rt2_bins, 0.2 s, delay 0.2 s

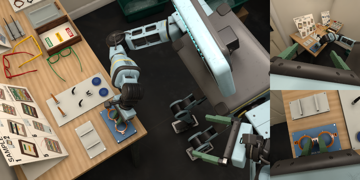R 523 -71 45, 43 5 -90, 12 -99 1, 23. L 337 213 398, 59 -68 -42, -77 -63 -6, 110. Base. Camera 592 323 1122, -17 -41 -90, -90 43 -2

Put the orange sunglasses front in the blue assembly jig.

0 128 128 123 128 125 128 220 128 128 128 128 128 128 0 128 128 128
